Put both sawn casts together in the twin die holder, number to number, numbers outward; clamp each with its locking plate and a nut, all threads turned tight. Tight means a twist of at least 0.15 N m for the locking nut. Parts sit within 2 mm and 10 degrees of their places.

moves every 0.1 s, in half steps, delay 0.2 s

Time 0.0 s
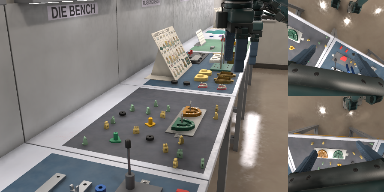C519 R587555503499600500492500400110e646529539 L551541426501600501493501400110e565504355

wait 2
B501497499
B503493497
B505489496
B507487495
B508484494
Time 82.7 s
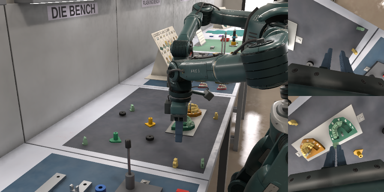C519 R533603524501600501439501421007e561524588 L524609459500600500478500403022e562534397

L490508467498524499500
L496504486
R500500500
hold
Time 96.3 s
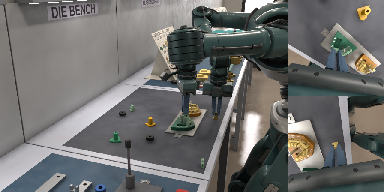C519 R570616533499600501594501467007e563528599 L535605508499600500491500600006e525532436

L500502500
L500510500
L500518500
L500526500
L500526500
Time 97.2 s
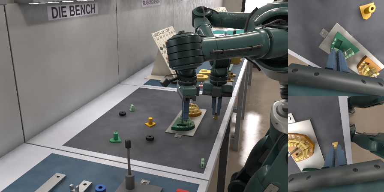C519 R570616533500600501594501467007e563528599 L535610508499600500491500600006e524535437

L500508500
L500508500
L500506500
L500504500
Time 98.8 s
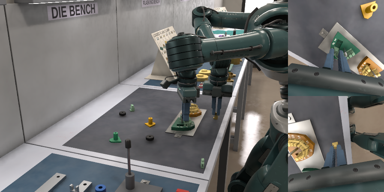C519 R570616533500600501594501467007e563528599 L536610508499600500491500600013e524536437

R472436510500538500500 L481468519500478500500
R455440515500558500500 L457488541498454499500e485490539
R444462518500572500500 L432498566498428499500e478494562
R439484520501582498500 L414500586500410500500e477500579
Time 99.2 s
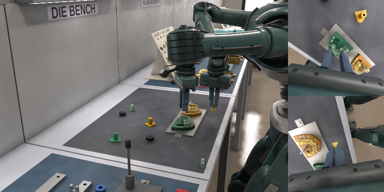C519 R566605534499600501587501450007e565523602 L533602511499600500480500598022e524532437

R436496521501586498500e505494510 L407502592502400501500e483506587
R434500521500586500500 L404502595502396501500e484510594
R434502521501584503500 L402504595500396500500e489514599
R443504520500574500500 L402512595500398500500e498516602
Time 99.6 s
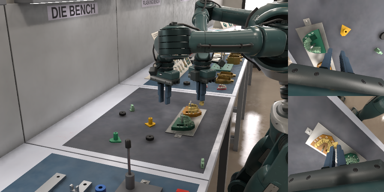C519 R555602538501600501550500414007e567521606 L517601525500600499431500572022e520532453

R455506515500562500500 L405524593502398501500e506524611
R469508511500544500500 L414536584501406503500e515530610
R482506505499524502500 L427542571501420503500
L446540550501444503500
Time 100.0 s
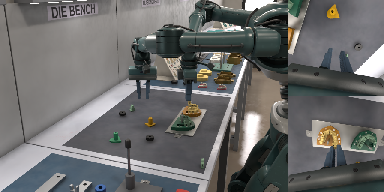C519 R542603542500600500494501400007e567522607 L495605547502600500400502497022e519535475

R498502499500502500500 L470530528501470503500
R500500500 L488516511499488502500
hold
hold
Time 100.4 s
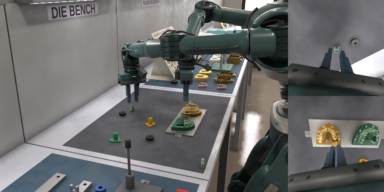C519 R541604542500600500487500401007e567522606 L485612555501600500407501463022e523542492

hold
R500508500 L499508497
R500518500 L499514497
R500526500 L499518497
R502526501 L498518499
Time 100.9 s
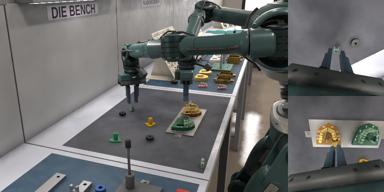C519 R541604542500600500487500401007e567522606 L485613555501600500407500462022e523542493

R502522501 L500516500
R502518501 L499510502500502500478
R503514499 L499504502
R500510500
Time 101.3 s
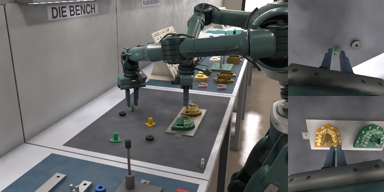C519 R541609542500600500487500401007e566525606 L485616555501600499407500462022e524544494

R500506500
R500506500
R500506500
hold
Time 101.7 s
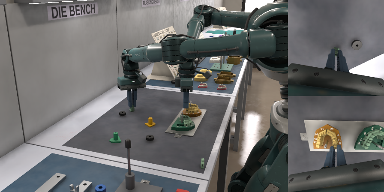C519 R541611542500600500487500401007e566527606 L485617555501600499407500463007e524545494

R500504500
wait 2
R500500500
R500498500
hold
R498498499
R498500499
R498502499
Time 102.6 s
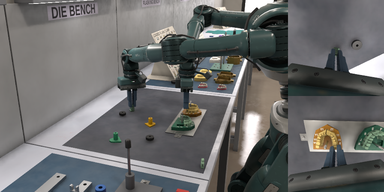C519 R541612542500600500487500401007e566527606 L485617555501600499407500463007e524545494

R500504500
R500504500
hold
hold
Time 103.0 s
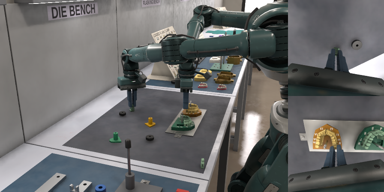C519 R541612542500600500487500401007e566527605 L485617555501600499407500463007e524545494

hold
R500500500500500500510
R500500500500500500506
hold
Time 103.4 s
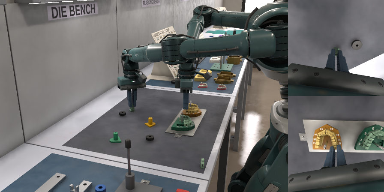C519 R541612542500600500487500401008e566527605 L485617555501600499407500463007e524545494

hold
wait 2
R500492500
R500478500
R499460510500506500500 L503492499
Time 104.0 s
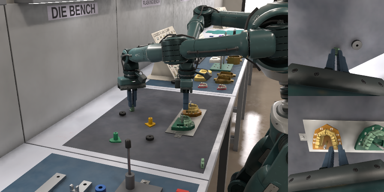C519 R541612542500600500487500401013e566527605 L485617555501600499407500463007e524545494

R495444528500514500500 L506478496500504500500
R490448556500532500515 L516456484502520501500
R483468591500552500500 L533434464500544500500e475454429
R480488620500566500500 L552432443500568500500e473448409
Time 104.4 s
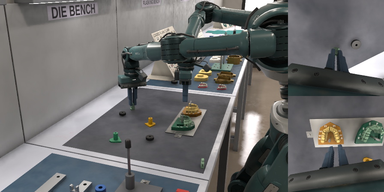C519 R540603546500600500480500402013e568523608 L486614555500600500406500465007e523544493

R479496632500574500500 L569452428499588497500e479456395
R478502634502576501500 L580474416499602497500
R478510627503572499500e550500552 L581490413499606497500
R480512607503560499500e540498538 L583498413498608499500
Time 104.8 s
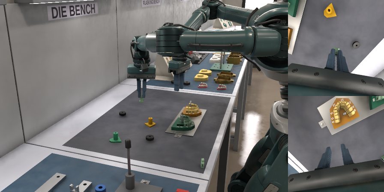C519 R536600571499600499436499423028e578520623 L497602543500600500401500517007e519534475

R487512573502542501500 L583502413498608499500
R493508542502524501500 L583504411498606499500
L581508413499606497500
R499500504500502500500 L576512420499598497500e521500423
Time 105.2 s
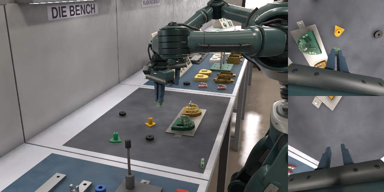C519 R532603590500600500412500453028e587520632 L515601525499600500441499581007e519532454

L564516432499582497500e520500439
L544514453500558500500e516500463
L525512474500532500500
L509506490498512499500
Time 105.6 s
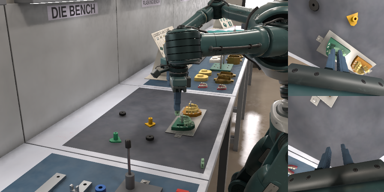C519 R532603591500600500411500455028e587520633 L529603510500600500502500600007e524532439

L501502498498504499500
L500502500
hold
hold
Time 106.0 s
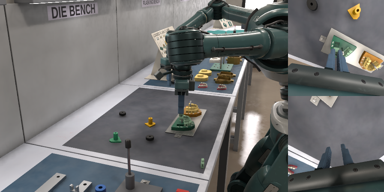C519 R532602591500600500411500455028e588521633 L531605508500600499512501599007e525532436

L500508500503498499500
L499518502
L500524500
L502526501
L502524501
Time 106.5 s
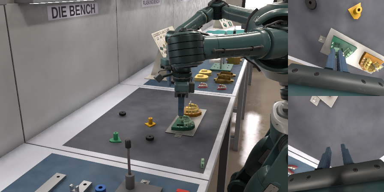C519 R532603591500600500411500455028e588521633 L531607508500600500511499599007e525533436

L502518501
L503512499
L502510501
L500508500
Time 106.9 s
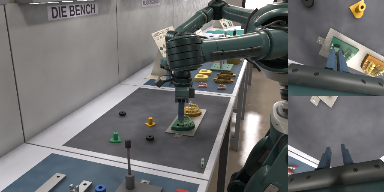C519 R532603591500600500411500455028e588521633 L532612508500600500511500599007e524536437

L500506500
L500504500
L500504500
hold
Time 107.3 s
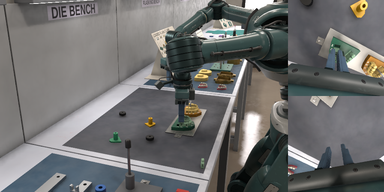C519 R532603591500600500411500455028e588521633 L532613508500600500511500599007e524537437

hold
hold
L500500500500500500510
L500500500500500500506
hold
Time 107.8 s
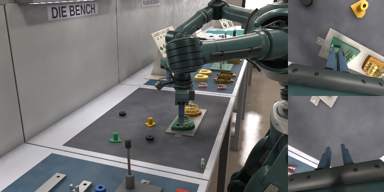C519 R532603591500600500411500455028e588521633 L532614508500600500511500599007e524537437

hold
R499496497
R499488496
R493482483 L500494500
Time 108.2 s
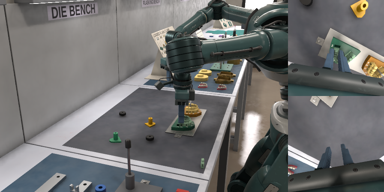C519 R532603591500600500411500455028e588521633 L532614508500600500511500599013e524537437

R484484463500498500500 L500480500
R475490440 L500466500
R470496423500498500500 L500458500
R467498414500498500500e444498440 L500464500
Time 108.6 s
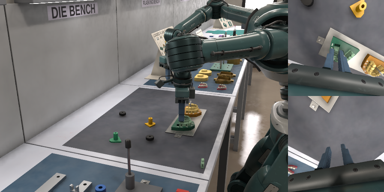C519 R530600586500600500411500454028e585520631 L532611508500600501511499599013e524536437

R464500411500498500500e444502434 L500480500
R464500409500496500500e447502428 L501494490500488500500
R464502409 L502500475500468500500
R464500411 L503500457500440500500
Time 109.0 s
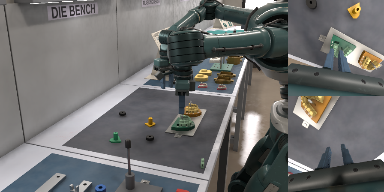C519 R523599568500600501412500453028e574520619 L532605508500600501511499599013e525533436

R466500411499498502500 L505500439500414500500
R464502411499496502500 L507500427500398500509
R464508411 L508500423500390500500
R464518411500498500500 L509502421500388500500e561498423
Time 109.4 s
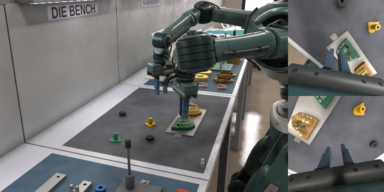C519 R516599549500600501413500451028e565522603 L533605498500600501463499593013e530534427

R464530411 L507500420498388499500
R468540418499496502500 L507500420498388499500
R472542432 L509504419501388498500
R479536453 L509508421500388500500
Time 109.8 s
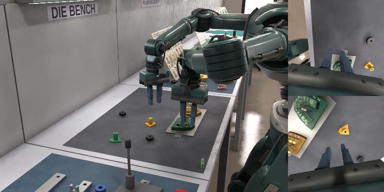C519 R508604530500600501414501450028e560529583 L535605481499600500407499537022e543534410

R489526475 L509512421498388499500
R496514492 L507516420498388499500
R498506499 L507520420500388500500
L508522423500392500500
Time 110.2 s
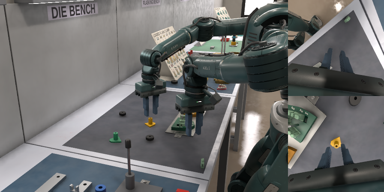C519 R505611522500600501414500448028e559537569 L537607464499600499409499458022e561535398

Re500502500 L509522427501396498500e581500478
L505518439500412500500e568504486
L503510459500440500500
L503506478500466500500
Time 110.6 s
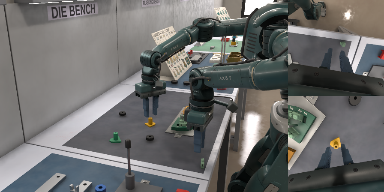C519 R504611521499600501414500448028e559538569 L539611448500600499465499406022e580534391

L501502490
hold
L500500500
hold
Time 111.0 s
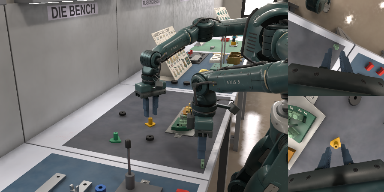C519 R504611522499600501414500448028e559538569 L540612443500600499486499401022e586535390

hold
R500506500 L500506500
R500512500 L500512500
R500518500 L500516500
R498518499 L499516502
R500514500 L499514502
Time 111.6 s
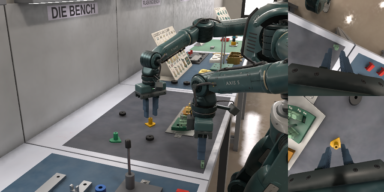C519 R505612522499600501414500448028e559538568 L540613443500600499485499401022e586534390

R500510500 L500510500
R500506500
L500502500
hold
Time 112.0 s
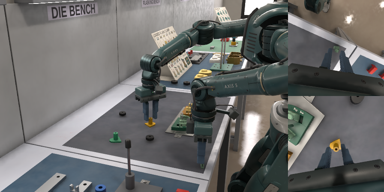C519 R504615522500600501414500448028e559540568 L540616444500600499485499401022e584534390

R500500500500500500472 L500500500500500500478
hold
hold
hold
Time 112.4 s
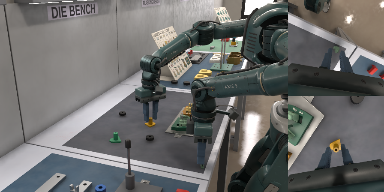C519 R504616521500600501414500448028e560541567 L540617444500600499485499401022e584534390

hold
hold
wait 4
R514484509500510500500
R531466521500520500500
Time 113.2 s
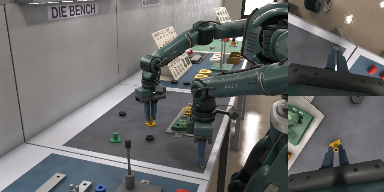C519 R504616521500600501414500448015e560541567 L540617444500600499485499401007e584534390

R554446534498534499500e500432580 L500500500
R573434542499544497500 Le500502500
R588432552501554498500
R604440561501564498500
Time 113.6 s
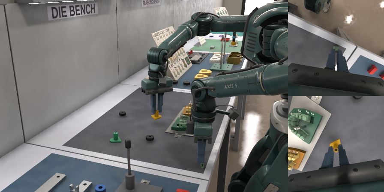C519 R512607526499600500406499465015e559533578 L540617444500600499485499401007e584534390

R613458568501572498500
R613484568501572498500e543440581
R597504559501560498500e537458560
R569512541501542498500
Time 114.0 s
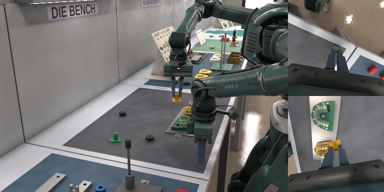C519 R531597537498600501400498504015e565516598 L540617444500600499485499401007e584535390

R539512523501526498500
R516506509
hold
hold
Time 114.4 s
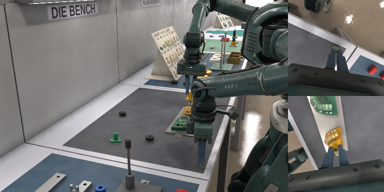C519 R546599547499600501407499537015e571510608 L540617444500600499485499401007e584534390

R498502499
R500506500498500499500
R500516500
R499526502
R499532502
